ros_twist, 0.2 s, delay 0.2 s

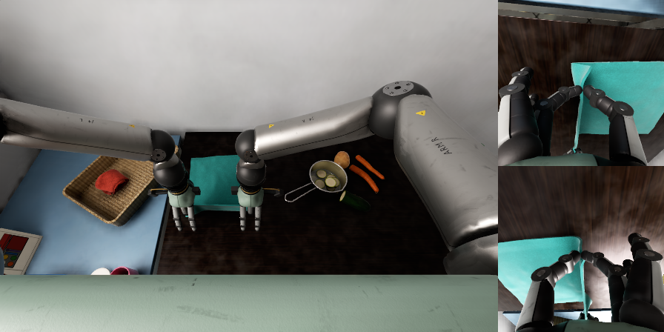R 413 -4 831, 1 0 -100, -100 0 -1, 0, tips 0 -10 144, 23 78 145, 0 7 145, -23 78 146. L 413 202 829, 2 1 -100, 100 0 2, 0, tips 0 12 143, 23 -78 145, 0 -5 143, -23 -78 145. Base. Head 0 57. Camera 126 2 1530, 54 0 -84, 0 -100 0

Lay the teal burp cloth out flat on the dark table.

right_twist: {linear: {x: -0.127, y: -0.002, z: -0.057}, angular: {x: 0.00, y: 0.00, z: 0.00}}
right_gripper: {position: 0.000}
right_thumb: {thumb_x: 0.000, thumb_y: 0.000, thumb_z: 0.000}
right_index: {index_x: 0.000, index_y: 0.000, index_z: 0.000}
right_middle: {middle_x: 0.000, middle_y: 0.000, middle_z: 0.000}
right_ring: {ring_x: 0.000, ring_y: 0.000, ring_z: 0.000}
left_twist: {linear: {x: -0.129, y: 0.001, z: -0.055}, angular: {x: 0.00, y: 0.00, z: 0.00}}
left_gripper: {position: 0.000}
left_thumb: {thumb_x: 0.000, thumb_y: 0.000, thumb_z: 0.000}
left_index: {index_x: 0.000, index_y: 0.000, index_z: 0.000}
left_middle: {middle_x: 0.000, middle_y: 0.000, middle_z: 0.000}
left_ring: {ring_x: 0.000, ring_y: 0.000, ring_z: 0.000}
cmd_vel: {linear: {x: 0.000, y: 0.000}, angular: {z: 0.00}}
head: {pan: 0.00, tilt: 0.00}
